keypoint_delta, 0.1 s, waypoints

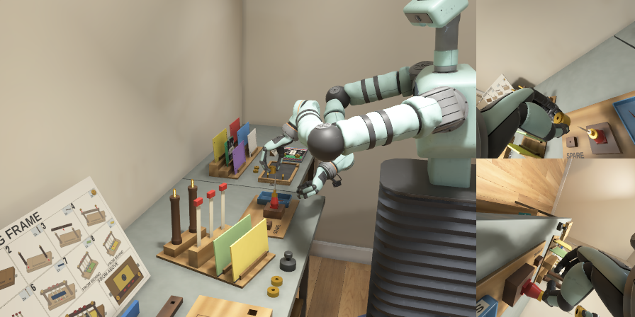R 188 610 1381, -88 47 8, -10 0 -100, 8, tips 14 25 91, 15 54 92, 5 37 62. L 109 518 1375, 0 100 1, 98 0 18, 16, tips 14 -25 105, 17 -55 106, 3 -53 105. Base. Camera 695, 0 33 94, 100 0 0

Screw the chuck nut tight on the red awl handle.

R500500500501500504500500495t500499500i501500500m500500499 L509504510485501499516501497t502486496i500512496m500501499 B501501499
